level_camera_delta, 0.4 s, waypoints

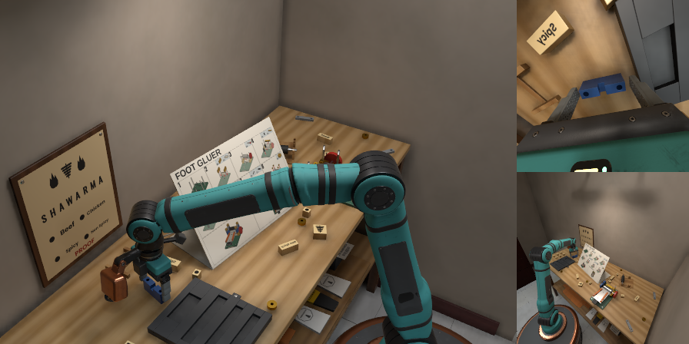R -255 1075 975, -1 100 0, 71 0 -70, 91. Base. Camera 1110, 1 58 81, 100 -2 0

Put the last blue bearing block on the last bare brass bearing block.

R500501500500500500473 B500500500
